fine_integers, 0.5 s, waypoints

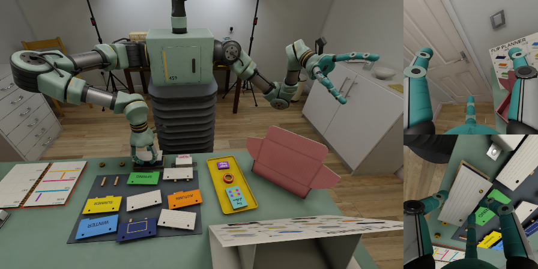R 364 -172 56, 6 0 -100, 100 -5 6, 52, tips 0 -53 146, 20 14 149, -20 14 149. L 438 488 394, 98 17 -7, 17 -98 7, 142, tips 0 82 147, 71 -41 147, -71 -41 147. Base. Camera 914 -15 627, -76 10 -64, 12 99 1
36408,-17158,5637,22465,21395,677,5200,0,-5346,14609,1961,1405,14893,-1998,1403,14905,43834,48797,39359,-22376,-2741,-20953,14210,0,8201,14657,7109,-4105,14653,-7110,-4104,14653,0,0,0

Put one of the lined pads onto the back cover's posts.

36458,-17196,3611,22423,21352,726,3652,0,-4366,14560,1696,853,14758,-1732,850,14769,43822,48792,39370,-22369,-2731,-20952,14210,0,8202,14656,7110,-4106,14652,-7111,-4104,14652,3,10,2
